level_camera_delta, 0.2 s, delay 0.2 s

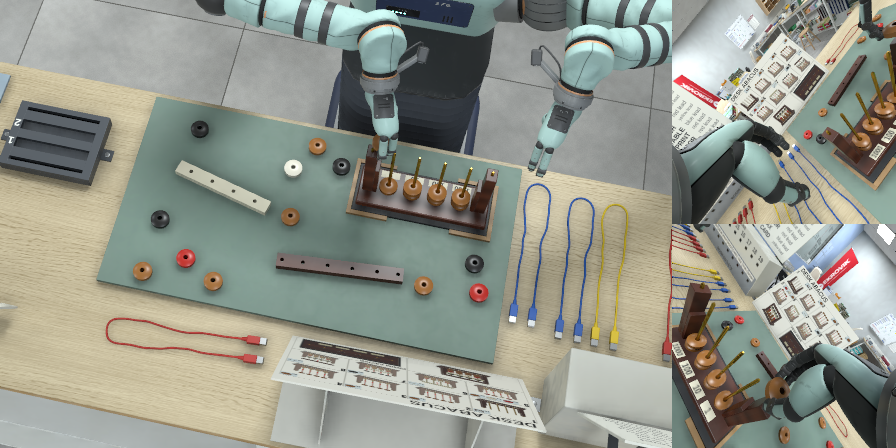R 131 1525 826, -1 100 0, 7 0 -100, 26, tips 13 19 105, 18 57 105, 3 58 106. L 396 1496 793, 0 100 0, 35 0 94, 49, tips 12 -8 105, 18 -70 105, 3 -70 105. Base. Camera 2583, 3 92 40, 100 -3 0

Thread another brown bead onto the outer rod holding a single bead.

R524502493499500499486t500513497i500492498m500494498 L501499499500500500500t500501500i500500500m500500500 B500500500
